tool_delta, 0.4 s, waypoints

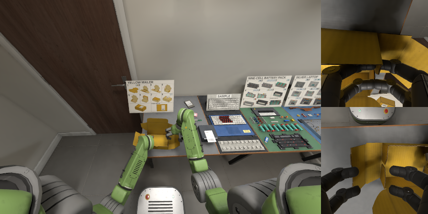R 97 710 343, -16 99 0, -99 -16 -1, 47, tips 18 -32 131, 18 32 131, -18 32 131, -18 -32 131. L -110 781 357, -12 87 48, -99 -10 -7, 0, tips 19 8 130, 18 -5 129, -18 -5 129, -18 5 129. Base. Camera 811, 0 75 66, 100 0 0

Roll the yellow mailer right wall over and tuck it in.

R509409512480499506499t500499501i500500500m500500500r500500500 L504500503499499500500t499480483i499525482m500526477r500473477 B500500500
